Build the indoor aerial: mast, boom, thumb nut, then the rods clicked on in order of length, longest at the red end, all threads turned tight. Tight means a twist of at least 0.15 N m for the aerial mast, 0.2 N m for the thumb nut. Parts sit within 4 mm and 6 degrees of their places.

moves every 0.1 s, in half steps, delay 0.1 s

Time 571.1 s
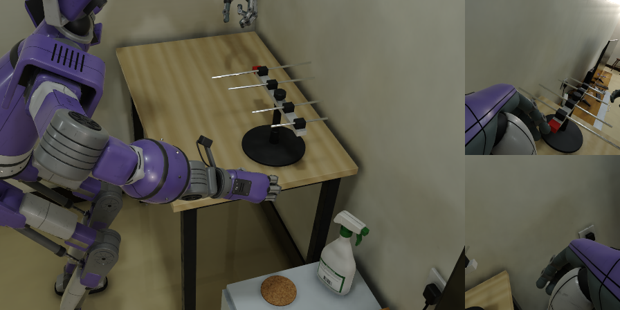C541 R526722485526558578595500469038t515521625i521573626m504573625r488574622e442650422 L510691620473567431407500536033t515477624i524429625m506429625r490460566e428666661

done
